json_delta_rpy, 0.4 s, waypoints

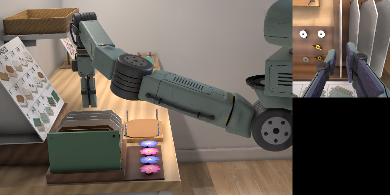R 832 -126 170, 0 0 -100, -46 89 0, 18. Base. Camera -13 1129 587, 44 -86 -27, -89 -45 -3

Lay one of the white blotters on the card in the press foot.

{"arm": {"position": {"x": 0.1, "y": -0.1, "z": -33.3}}, "base": {"forward": 0.1, "left": 0.1, "turn_left": 0.0}}
